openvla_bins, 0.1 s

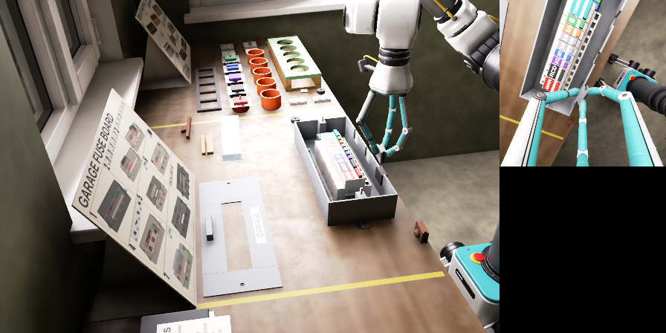R 297 -40 1006, 6 83 55, 100 -7 0, 17, tips 0 -13 201, 13 8 200, -14 8 199. Base. Camera 666, -6 -83 -56

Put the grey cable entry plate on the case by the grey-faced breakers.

127 121 141 128 126 126 3 128 128 128 128 128 128 128 128 128 128 128 128
